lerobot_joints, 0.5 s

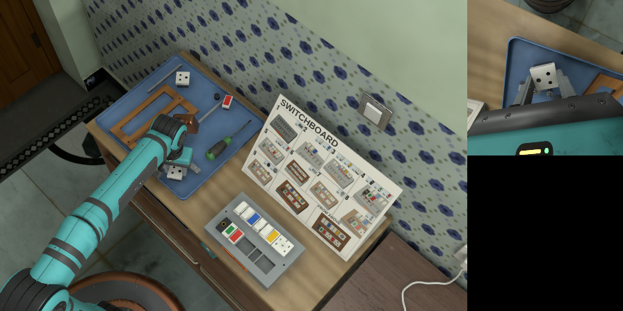R joints -9 -11 117 0 73 -15, 530 71 42, 0 0 -100, -41 91 0, 44. Camera 33 -493 1500, 39 27 -88, 58 -82 0
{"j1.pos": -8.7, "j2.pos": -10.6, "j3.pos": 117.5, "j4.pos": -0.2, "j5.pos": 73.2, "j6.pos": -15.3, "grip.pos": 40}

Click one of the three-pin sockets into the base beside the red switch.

{"j1.pos": 3.6, "j2.pos": -14.4, "j3.pos": 113.9, "j4.pos": 0.1, "j5.pos": 80.2, "j6.pos": -45.9, "grip.pos": 31}
